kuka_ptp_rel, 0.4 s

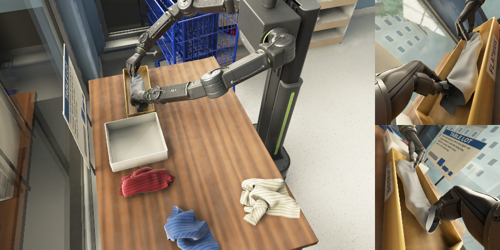R joints 78 41 -116 55 14 27 72, 669 -246 849, 30 28 -91, 65 64 41, 0, tips 11 36 105, 18 44 106, 1 42 107, -11 39 102, -23 40 91. L joints 78 13 -115 55 39 1 56, 681 -20 853, 29 -28 -91, -66 63 -41, 0, tips 14 -39 104, 19 -48 107, 4 -32 102, -10 -38 102, -23 -40 91. Torso joints 733. Base. Camera 680 1145 1906, -14 -66 -74, -97 25 -3

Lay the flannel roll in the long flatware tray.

R: GRIP(15.3)
R: SET_thumb({thumb_x -5.4, thumb_y -49.3, thumb_z 21.4})
R: SET_index({index_x 3.0, index_y 37.0, index_z 12.4})
R: SET_middle({middle_x -1.8, middle_y 29.7, middle_z 7.1})
R: SET_ring({ring_x -0.1, ring_y 18.6, ring_z 0.5})
R: SET_little({little_x -0.7, little_y 20.5, little_z 1.1})
L: PTP_REL {A1 -0.15, A2 0.04, A3 0.15, A4 -0.01, A5 -0.08, A6 -0.01, A7 -0.11}
L: GRIP(15.8)
L: SET_thumb({thumb_x -5.2, thumb_y 50.4, thumb_z 21.2})
L: SET_index({index_x 2.8, index_y -35.3, index_z 10.8})
L: SET_middle({middle_x -1.9, middle_y -29.8, middle_z 7.7})
L: SET_ring({ring_x -1.0, ring_y -20.8, ring_z -0.1})
L: SET_little({little_x -1.2, little_y -20.9, little_z 1.0})
